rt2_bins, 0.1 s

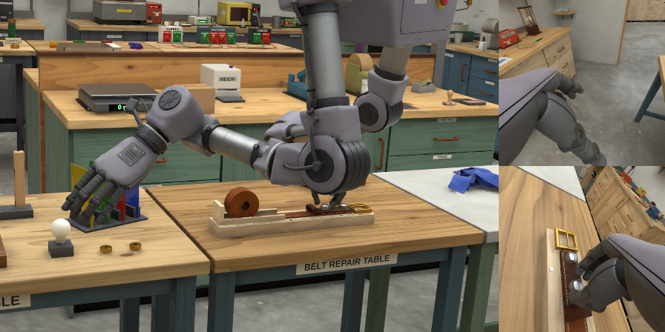R 325 -413 65, 0 0 -100, -90 -44 0, 25, tips 16 27 125, 22 66 126, 5 69 125, -12 42 56, -28 40 51. L 328 412 248, 48 9 -87, 17 -98 0, 96, tips 15 12 123, 26 -105 124, 5 -106 125, -16 -106 122, -40 -102 103. Base. Camera -663 1326 682, 56 -79 -26, -80 -59 6

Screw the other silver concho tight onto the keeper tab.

0 128 129 128 129 128 170 171 128 128 128 128 128 128 128 128 128 128 128 129 128 128 128 128 128 128 128 128 128 0 128 128 128 128 128 128 128 128 128 128 128 128 128 128 128 128 128 128
